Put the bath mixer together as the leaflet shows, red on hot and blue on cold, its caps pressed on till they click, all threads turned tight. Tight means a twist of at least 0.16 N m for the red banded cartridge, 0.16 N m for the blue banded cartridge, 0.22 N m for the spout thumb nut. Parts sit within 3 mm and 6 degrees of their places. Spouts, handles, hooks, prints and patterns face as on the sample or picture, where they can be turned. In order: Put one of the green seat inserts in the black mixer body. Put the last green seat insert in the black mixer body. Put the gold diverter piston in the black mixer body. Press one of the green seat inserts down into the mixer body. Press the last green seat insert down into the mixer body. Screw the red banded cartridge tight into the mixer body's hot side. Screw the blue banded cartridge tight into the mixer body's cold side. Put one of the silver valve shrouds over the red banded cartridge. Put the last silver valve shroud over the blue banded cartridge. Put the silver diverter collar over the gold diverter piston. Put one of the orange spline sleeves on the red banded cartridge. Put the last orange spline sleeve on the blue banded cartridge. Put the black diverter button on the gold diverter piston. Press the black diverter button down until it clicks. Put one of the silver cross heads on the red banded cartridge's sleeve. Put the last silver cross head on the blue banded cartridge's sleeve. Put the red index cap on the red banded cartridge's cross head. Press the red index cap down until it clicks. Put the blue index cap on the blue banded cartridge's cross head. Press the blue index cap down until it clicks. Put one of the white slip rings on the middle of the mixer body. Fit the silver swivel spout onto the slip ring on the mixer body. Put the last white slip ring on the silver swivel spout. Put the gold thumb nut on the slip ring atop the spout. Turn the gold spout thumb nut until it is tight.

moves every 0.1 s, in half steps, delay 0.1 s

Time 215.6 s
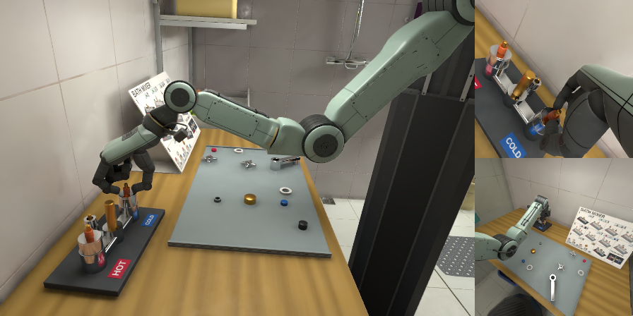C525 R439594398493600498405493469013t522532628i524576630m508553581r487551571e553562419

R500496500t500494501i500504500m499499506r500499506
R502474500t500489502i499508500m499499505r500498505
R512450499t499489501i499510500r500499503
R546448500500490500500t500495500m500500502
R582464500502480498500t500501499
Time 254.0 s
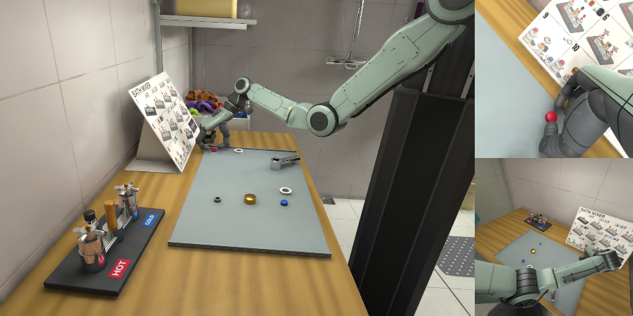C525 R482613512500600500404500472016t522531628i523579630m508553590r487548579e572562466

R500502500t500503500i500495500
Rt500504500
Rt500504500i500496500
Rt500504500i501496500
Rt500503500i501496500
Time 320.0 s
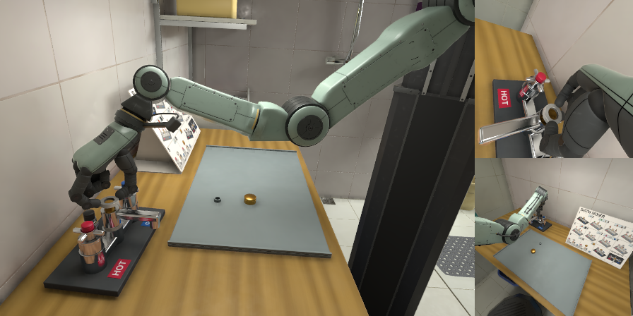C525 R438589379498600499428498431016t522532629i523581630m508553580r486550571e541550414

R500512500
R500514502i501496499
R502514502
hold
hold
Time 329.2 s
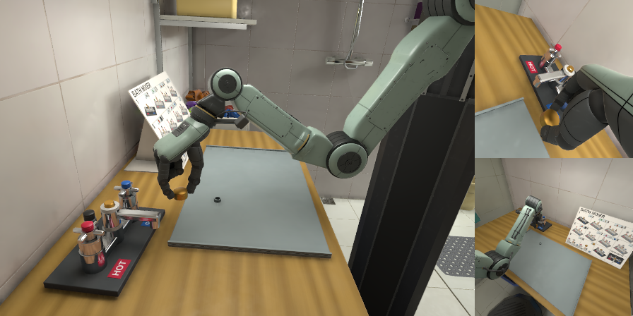C525 R469589397501600500415501447016t520531648i520579650m508554576r486551568e570572421

R413462448500496502500
R413462448
R415464450498498502500
R425474455498498502500
R440488463500498502500
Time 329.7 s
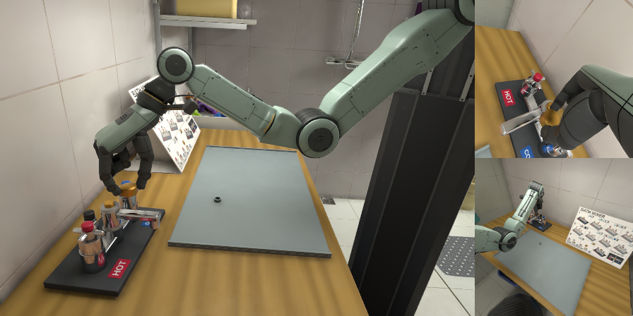C525 R446579382501600500417501445016t520531648i520579650m508554575r487552567e548557414

R464506479500498502500
R485516493
R496514500
hold
hold
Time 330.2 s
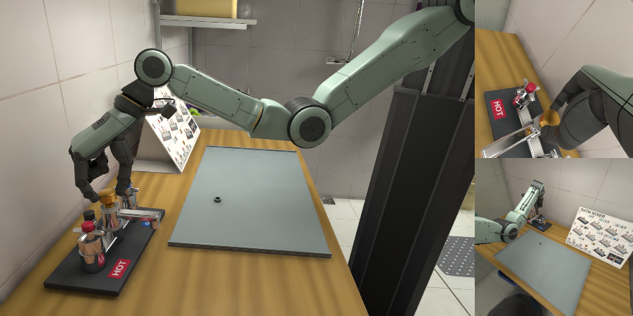C525 R439581378501600500417501444016t520531648i520579650m508554575r487552567e541550412

R500500502500500502500
hold
R502502502
R502506500
R500510500
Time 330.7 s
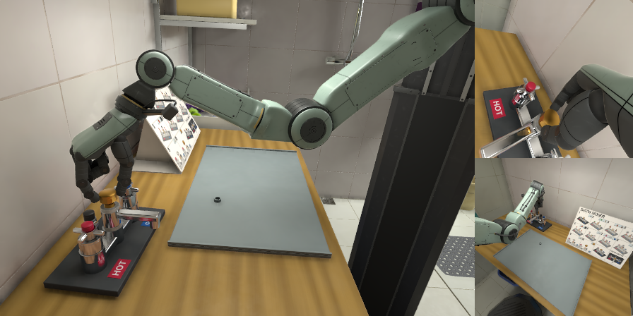C525 R439581378500600500417500444016t520531648i520579650m508554575r487552567e542550412

R500510500
R502506500
R502504500
hold
hold
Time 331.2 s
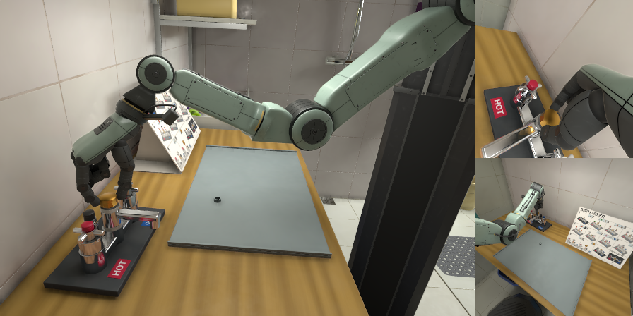C525 R439583378500600500417500444016t520531648i520579650m508554575r487552567e542551412

Rt501510498m500500501r500500501
Rt500499500i500501500m500500502r500499502
Rt499495500i500505500m500500503r500499503
Rt495496500i505504500m500500503
Rt487500500i512500500m500500503r500500502
Rt482506500i517494500r500500502
R500500500t483510500i516491500m500500502
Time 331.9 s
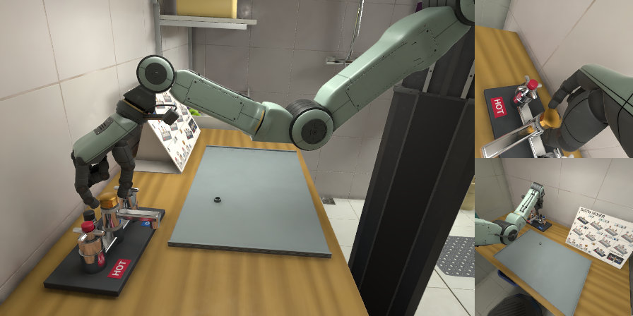C525 R439583378500600500417500444021t511528649i529582650m508554580r487551570e542551412

Rt492510500i508490500r500499502
Rt502511500i499490499m500500502
Rt509512499i494488497
Rt511508500i494491497r500500501
Ri494492498
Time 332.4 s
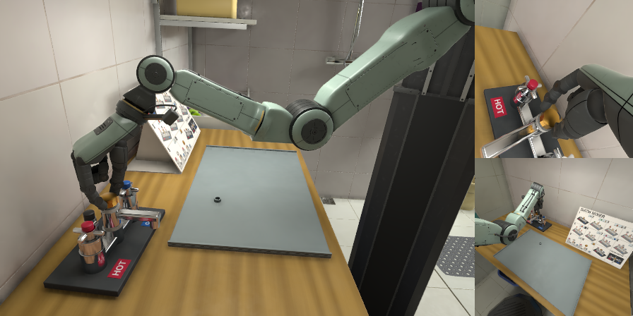C525 R439583378500600500417500444003t502541649i539571650m508554582r487550573e542551412

Rt510505499i493493497m500500501
Rt511505499i493493497
Rt512505498i492493496
Rt513506498i492493497
Rt514508498i492492497r500500501
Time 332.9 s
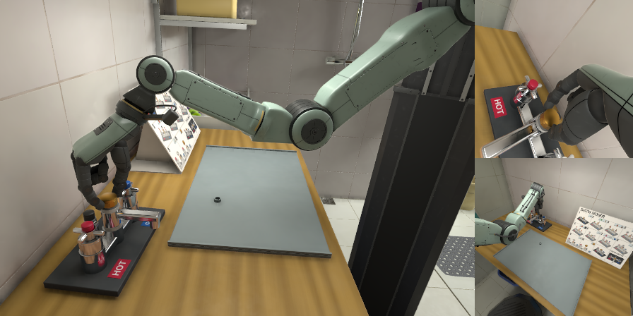C525 R439583378500600500417500444009t506536649i533575650m508554583r487550573e542551412

Rt513509497i492491497
Rt512511497i494490497
Rt506499500i495501500
Rt503497500i498503500
Rt501495500i499505500
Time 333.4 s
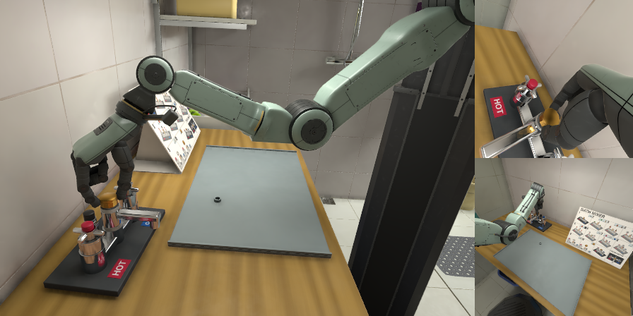C525 R439583378500600500417500444017t519531649i521580650m508554583r487550574e542551412

Rt498497499i502503499
Rt490499500i509500500
Rt484505500i516495500
Rt482509500i517491500
Rt488510500i511491500
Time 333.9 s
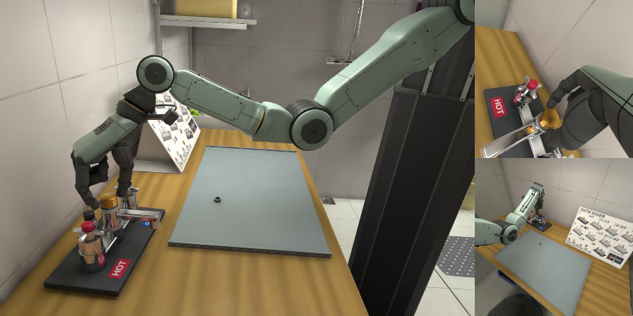C525 R439583378500600500417500444019t507530649i533581650m508554583r487550574e542551412

Rt498511500i502491499
Rt506512500i495489498
Rt510512499i493488497
Rt510506500i494492498
Rt510505499
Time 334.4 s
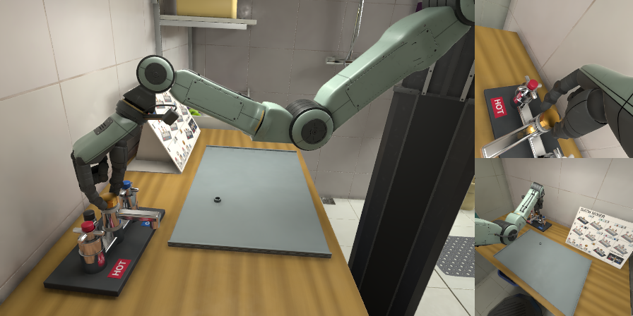C525 R439583378500600500417500444003t501541649i538571650m508554583r487550574e542551412

Rt511505499i493493497
Rt512505498i493493496
Rt513506498i492493496
Rt514507498i492493497
Rt513508498i491492497
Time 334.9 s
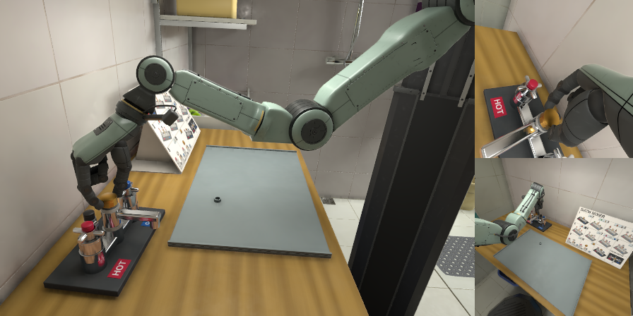C525 R439583378500600500417500444012t509535649i531576650m508554583r487550574e542551412

Rt512510497i493490497
Rt510511497i496489497
Rt504498500i497502500
Rt502496500i499504500
Rt500495500i500505500
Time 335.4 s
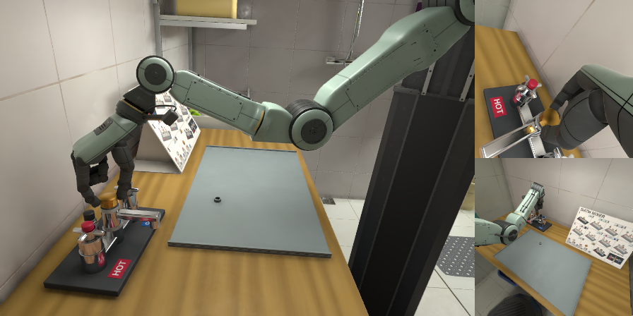C525 R439583378500600500417500444018t519530649i521580650m508554583r487550574e542551412

Rt493498500i506502500
Rt486502500i514498500
Rt481508500i517492500
Rt485510500i515491500
Rt494510499i506491499
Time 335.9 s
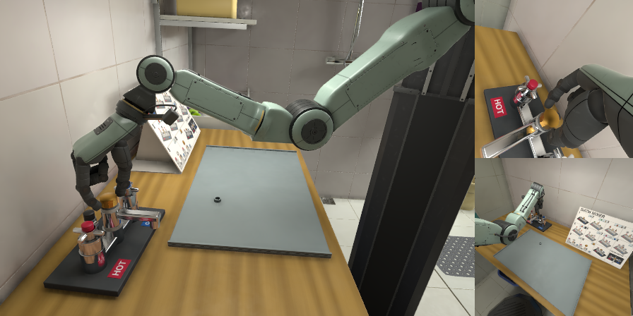C525 R439583378500600500417500444018t506530649i534580650m508554583r487550574e542551412

Rt504511499i498490498
Rt509512499i493488497
Rt510507500
Rt510506500i494492498
Rt510505499i493493497
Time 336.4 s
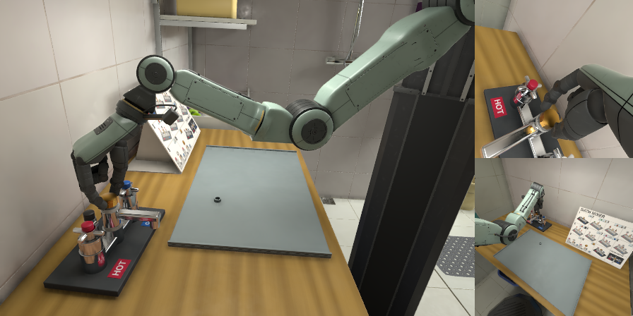C525 R439583378500600500417500444003t502540649i538571650m508554583r487550574e542551412

Rt512505499i492493497
Rt513506498i492493496
Rt514507498i492493497
Rt514508498i491492497
Rt513509497i492491497
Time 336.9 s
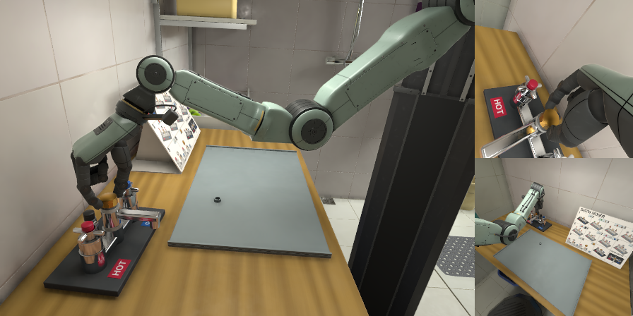C525 R439583378500600500417500444012t509534649i531577650m508554583r487550574e542551412

Rt511511497i494490497
Rt504499500i496501500
Rt502497500i499503500
Rt501495500i500505500
Rt497497500i504503500
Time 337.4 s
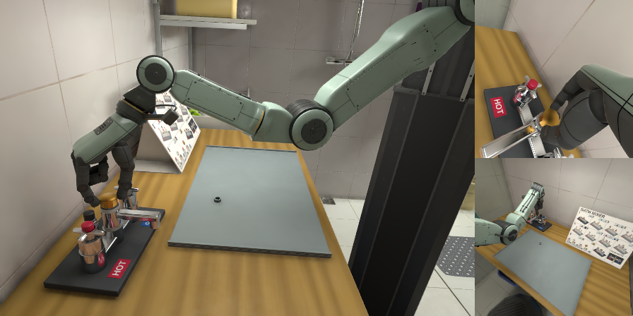C525 R439583378500600500417500444019t519530649i521581650m508554583r487550574e542551412

Rt489500500i510500500
Rt482506500i516494500
Rt482510500i516491500
Rt490510499i510490499
Rt500511499i501490498
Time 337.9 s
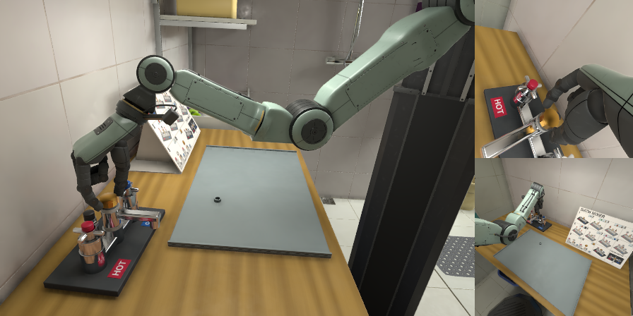C525 R439583378500600500417500444013t500534649i539577650m508554583r487550574e542551412

Rt508512499i495489498
Rt509510499i493489497
Rt510506500i494492498
Rt510505500i494493498
Rt511504499i493494497
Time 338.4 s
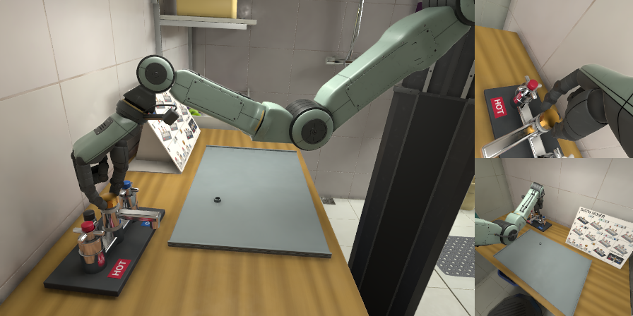C525 R439583378500600500417500444004t502540649i538571650m508554583r487550574e542551412

Rt512505499i492494497
Rt513506498i491493496
Rt514507498i491493497
Rt514509497i492491497
Rt513510497i494490497
